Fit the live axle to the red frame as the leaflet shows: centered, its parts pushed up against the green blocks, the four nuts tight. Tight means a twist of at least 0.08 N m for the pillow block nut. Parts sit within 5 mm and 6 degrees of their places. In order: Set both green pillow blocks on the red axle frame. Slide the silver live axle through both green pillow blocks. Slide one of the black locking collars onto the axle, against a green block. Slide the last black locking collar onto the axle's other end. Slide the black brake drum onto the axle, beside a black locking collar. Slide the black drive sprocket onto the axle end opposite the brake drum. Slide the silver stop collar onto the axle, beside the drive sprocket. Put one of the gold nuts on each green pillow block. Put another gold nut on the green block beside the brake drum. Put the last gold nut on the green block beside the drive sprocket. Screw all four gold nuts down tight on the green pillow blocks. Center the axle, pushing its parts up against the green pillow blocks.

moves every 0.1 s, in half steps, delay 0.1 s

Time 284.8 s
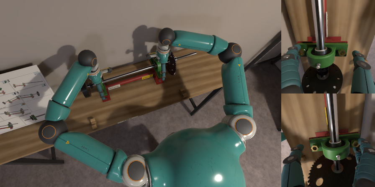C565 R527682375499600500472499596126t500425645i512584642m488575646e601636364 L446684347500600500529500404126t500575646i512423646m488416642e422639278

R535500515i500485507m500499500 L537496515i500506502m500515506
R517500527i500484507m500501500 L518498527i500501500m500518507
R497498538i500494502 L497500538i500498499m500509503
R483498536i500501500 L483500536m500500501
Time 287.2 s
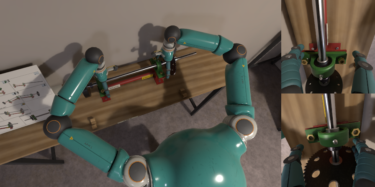C565 R532682381500600500473500596126t500425645i512570648m488573647e605637364 L452683352500600500527500404126t500575645i512428647m488429647e425638284

R474498527i500504499m500501500 L474498527m500497499
R470502516 L468502517m500497499
R468502508 L467504510
R465502507e469494496 L465504507
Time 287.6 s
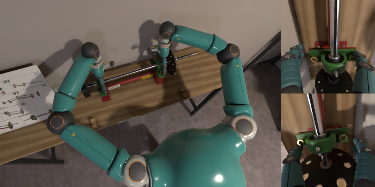C565 R528682385501600499472501596126t500422644i512573647m488574646e599638364 L448683356501600499527499404126t500578644i512427647m488427647e426639286

R460502505 L459504503t500495503
R460500496t500510505 L457502495t500490505
R468502487t500514507 L468504485t500485508
R489502474t500514506 L491502473t500486506
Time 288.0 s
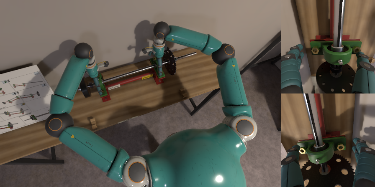C565 R521682383500600499472501596126t500420643i512573647m488574647e593637363 L440683355500600499528499404126t500580643i512427647m488426647e425639285

R506498463t500506502 L507496462t500494503
R515496465t500500499 L515498465t500497501
R520498474t500496499 L518502475
R526502484t500496499 L524504485t500502499
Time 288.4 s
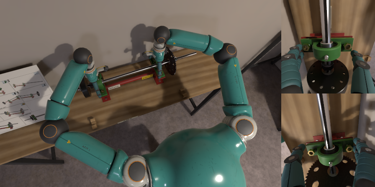C565 R522682377500600500473500596126t500428646i512573647m488575646e595636363 L442683349500600500527500404126t500571648i512424646m488426647e422639279

R530504489 L530502489t500504498
R532502492m500495502 L534502491t500504498i500506502
R535502493 L537500494i500507503
R539502505i500490504 L542498503i500508504m500508504
